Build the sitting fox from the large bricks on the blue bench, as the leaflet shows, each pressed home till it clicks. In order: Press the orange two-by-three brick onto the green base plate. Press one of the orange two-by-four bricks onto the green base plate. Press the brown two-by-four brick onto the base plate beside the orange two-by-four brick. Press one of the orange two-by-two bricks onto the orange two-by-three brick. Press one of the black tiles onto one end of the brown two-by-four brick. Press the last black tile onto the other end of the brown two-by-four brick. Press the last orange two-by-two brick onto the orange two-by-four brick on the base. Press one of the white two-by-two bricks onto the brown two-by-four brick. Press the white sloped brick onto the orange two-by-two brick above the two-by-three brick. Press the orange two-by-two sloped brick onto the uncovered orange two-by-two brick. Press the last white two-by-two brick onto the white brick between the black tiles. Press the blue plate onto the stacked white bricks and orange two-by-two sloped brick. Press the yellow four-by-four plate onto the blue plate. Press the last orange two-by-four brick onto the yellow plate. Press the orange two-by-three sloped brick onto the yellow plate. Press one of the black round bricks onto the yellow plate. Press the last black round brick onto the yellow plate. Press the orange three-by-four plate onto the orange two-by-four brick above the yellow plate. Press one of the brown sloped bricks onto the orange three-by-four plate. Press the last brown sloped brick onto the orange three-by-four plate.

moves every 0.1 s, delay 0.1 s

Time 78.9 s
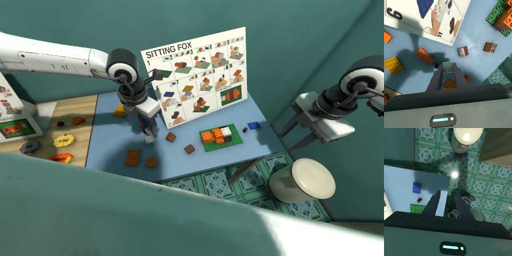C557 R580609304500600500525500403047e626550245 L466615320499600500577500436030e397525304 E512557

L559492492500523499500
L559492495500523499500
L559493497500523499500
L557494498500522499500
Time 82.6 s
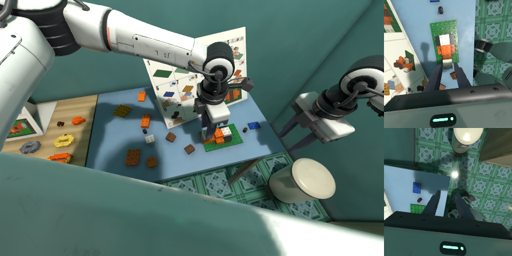C557 R580609304500600500525500403047e626550245 L511609315500600500533500406038e436523317 E512557

L467503486499471500507
L465505484500469500500
L465506483500468501503
L464506484500467501500
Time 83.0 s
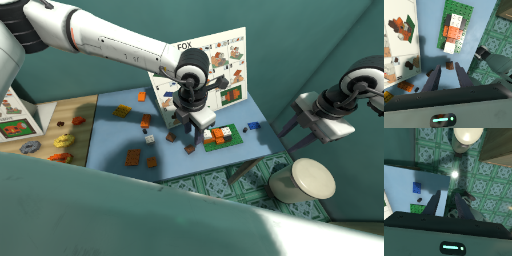C557 R580609304500600500525500403047e626550245 L494611308500600500574500433048e422522315 E512557

L465507484499467500500e468499491
L465507484499468500500e469499489
L465507484500468501500
L465508484500468501500
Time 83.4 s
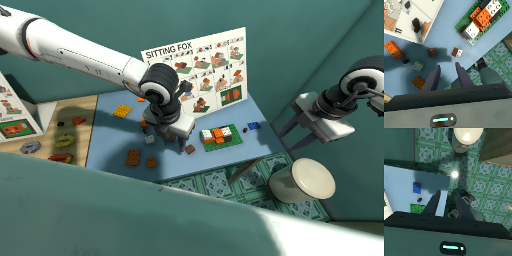C557 R580609304500600500525500403047e626550245 L481613302501600500595499470048e408522310 E512557

L466508485499469501500
L470508487499472500500
L476508489500477500500
L482509492500485501500
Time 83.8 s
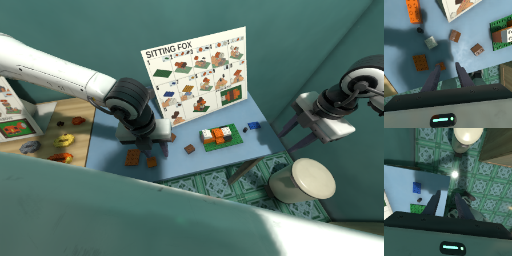C557 R580609304500600500525500403047e626550245 L467617296501600500599499515048e394526303 E512557

L487509494500491501500
L494506497
hold
L500500500
